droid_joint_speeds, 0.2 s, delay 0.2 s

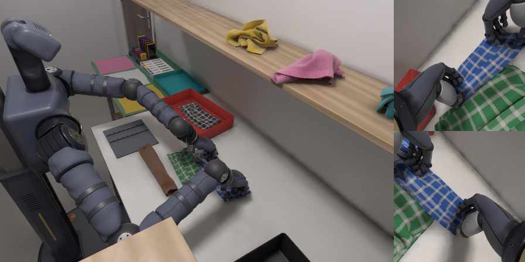R joints 28 62 -20 97 65 -66 2, 557 -412 818, 0 0 -100, 97 23 0, 29, tips 15 25 124, 21 69 125, 4 69 125, -13 69 121, -28 71 109. L joints 81 -19 -93 59 48 -73 74, 550 -239 820, 0 0 -100, -98 21 0, 29, tips 15 -25 124, 21 -69 125, 4 -69 125, -12 -69 121, -28 -71 109. Torso joints 588. Base. Camera 154 -889 1588, 37 69 -62, 89 -47 1

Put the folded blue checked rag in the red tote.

[-0.01, -0.02, -0.01, -0.03, -0.01, 0.03, -0.02, 0.70, 0.000, 0.000, 0.000, 0.000, 0.000, 0.000, 0.000, 0.000, 0.000, 0.000, 0.000, 0.000, 0.000, 0.000, 0.000, -0.02, -0.01, -0.01, -0.04, -0.01, 0.02, -0.01, 0.70, 0.000, 0.000, 0.000, 0.000, 0.000, 0.000, 0.000, 0.000, 0.000, 0.000, 0.000, 0.000, 0.000, 0.000, 0.000, 0.000, 0.000, 0.000, 0.00]
